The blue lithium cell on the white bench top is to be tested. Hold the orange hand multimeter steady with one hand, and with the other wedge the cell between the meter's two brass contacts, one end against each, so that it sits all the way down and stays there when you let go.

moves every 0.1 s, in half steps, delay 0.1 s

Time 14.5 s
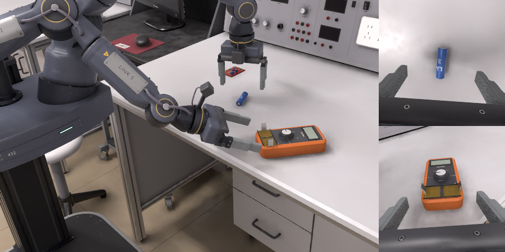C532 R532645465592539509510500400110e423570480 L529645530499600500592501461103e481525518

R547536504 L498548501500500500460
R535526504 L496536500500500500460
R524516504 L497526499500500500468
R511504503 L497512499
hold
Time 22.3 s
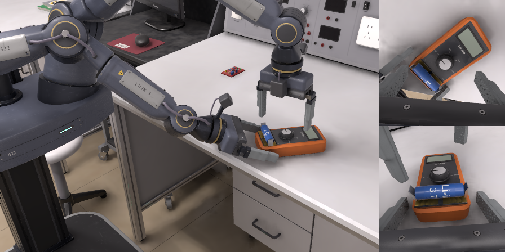C532 R539650466592539509510500400110e426577475 L548636467501600500569500428110e485536488

R447484472e490464518 L508506502500578500500
R451480460 L509510499500578500500
R461480449 L507520500500574500500
R472480440 L506548501500552500500
R481480443 L503572501500524500500
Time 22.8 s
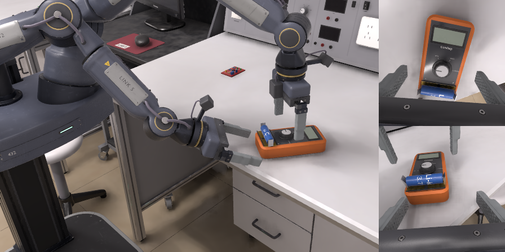C532 R528646455592539509510500400110e425568475 L551642467501600500513500401110e489540492

R490484454 L500570500
R493488469 L497548499
L498520501
R497496495
Re500508504
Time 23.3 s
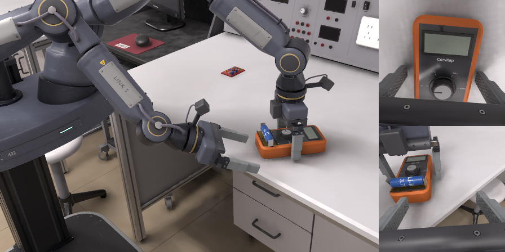C532 R527644448591539509510500400110e426565470 L552653467501600500511500401110e493547491

hold
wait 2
R497498502
L497498499500500500460
L496498500500500500460
L496498500500500500460
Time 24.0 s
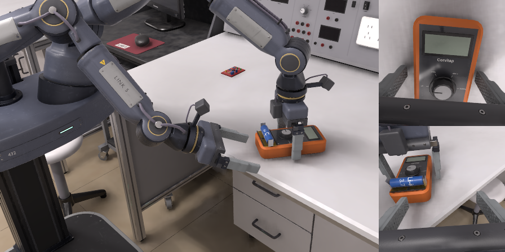C532 R527644448591539509510500400110e425565471 L552653467500600500511500401110e493547491

L497498499500500500465
hold
hold
L504492507500508500500
L513482518500520500500
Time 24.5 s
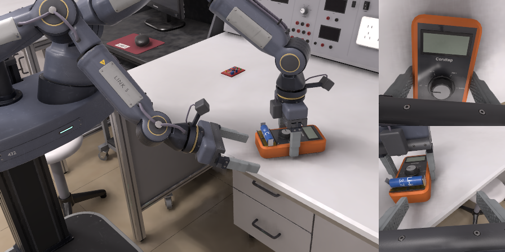C532 R527644448591539509510500400110e425565471 L551653467500600500510500401082e493547491

L523476530499538498500
L531478539499558498500
L536486543500570500500
L536492543500574500500
L536498543500576500500
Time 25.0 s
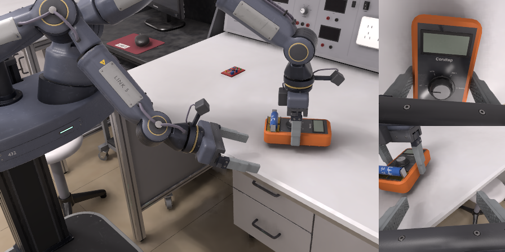C532 R527644448591539509510500400110e425565471 L559650476500600499466499406082e496550500

L534502543500570500500
L530508538502556499500
L520512525501532497500
L507512512499514498500
L500504504
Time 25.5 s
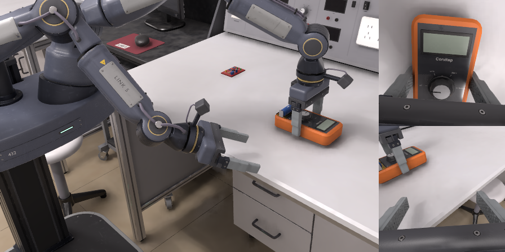C532 R527644448591539509510500400110e425565471 L567653485500600499427500431082e500557505

L498498501500500500500
hold
hold
L496500500500500500528
hold
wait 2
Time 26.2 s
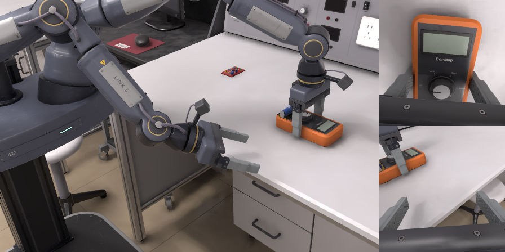C532 R527644448591539509510500400110e425565471 L567653485500600499427500432084e500557505

hold
hold
L497488499
L497470499
L497444499
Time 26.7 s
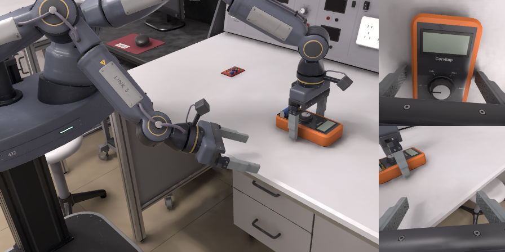C532 R527644448591539509510500400110e425565471 L567652485500600499427500432110e500556505

L498422501
L498412501
L497410499
L497422499
L496444500
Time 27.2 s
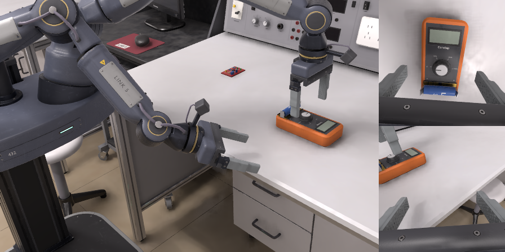C532 R527644448591539509510500400110e425565471 L567633485500600499427500432110e496546507

L498466501
hold
L497496499
hold
hold
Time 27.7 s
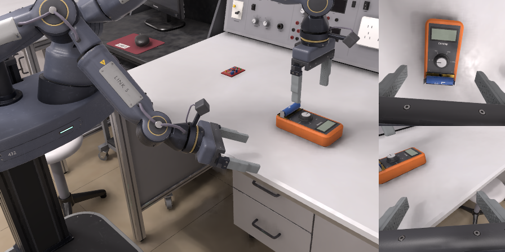C532 R527644448591539509510500400110e425565471 L567627485500600499427500432110e495544507

hold
hold
L497496502
hold
hold
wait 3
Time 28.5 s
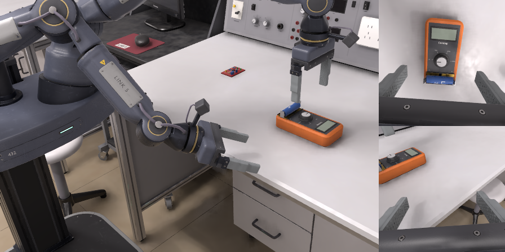C532 R527644448591539509510500400110e425565471 L567627485500600499427500432110e495544507

hold
hold
hold
hold
hold
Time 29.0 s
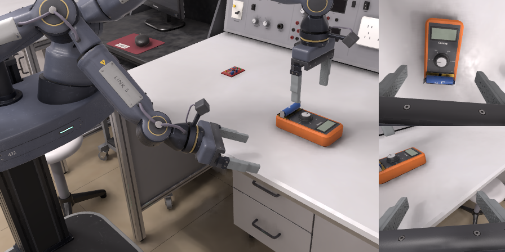C532 R527644448591539509510500400110e425565471 L567627485500600499427500432110e495544507

done
